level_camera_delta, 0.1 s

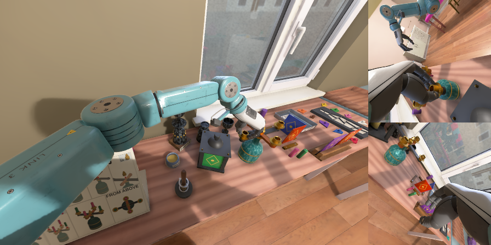R 592 306 183, 31 95 6, -20 0 98, 31, tips 15 24 125, 22 70 126, 4 70 125. L 233 342 321, 17 95 28, -93 5 37, 17, tips 15 -30 125, 21 -62 126, 5 -62 125. Base. Head 0 42. Camera 547, 0 67 74, 100 0 0

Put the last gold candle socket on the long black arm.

R500500500500500500501t500500500i500500500m500500500 L500499500500500500501t500501500i500499500m499499500 B500500500
